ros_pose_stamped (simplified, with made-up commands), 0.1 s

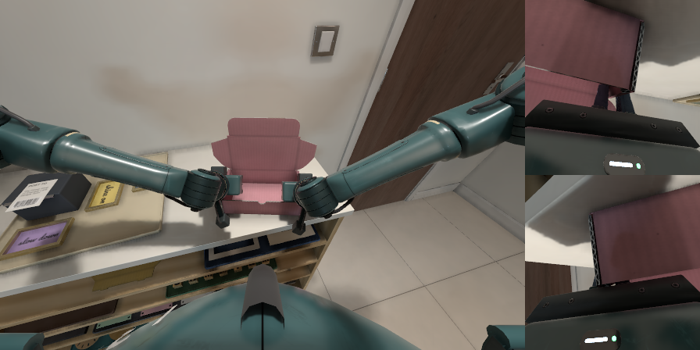R 485 -107 28, 73 -2 -68, 3 100 0, 9. L 496 102 44, 74 -5 -67, 4 100 -4, 13. Base. Head 0 43. Camera 112 -1 433, 73 0 -68, 0 -100 0
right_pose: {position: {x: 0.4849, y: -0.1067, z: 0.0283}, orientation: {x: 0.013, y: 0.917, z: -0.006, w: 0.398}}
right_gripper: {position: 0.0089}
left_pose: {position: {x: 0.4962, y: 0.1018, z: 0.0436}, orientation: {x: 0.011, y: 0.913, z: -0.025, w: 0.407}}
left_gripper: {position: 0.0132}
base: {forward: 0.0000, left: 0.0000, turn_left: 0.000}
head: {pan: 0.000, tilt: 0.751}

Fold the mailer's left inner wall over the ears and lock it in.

right_pose: {position: {x: 0.4848, y: -0.1078, z: 0.0291}, orientation: {x: 0.008, y: 0.914, z: -0.003, w: 0.406}}
right_gripper: {position: 0.0000}
left_pose: {position: {x: 0.4983, y: 0.1144, z: 0.0388}, orientation: {x: 0.010, y: 0.916, z: -0.007, w: 0.401}}
left_gripper: {position: 0.0000}
head: {pan: 0.002, tilt: 0.751}
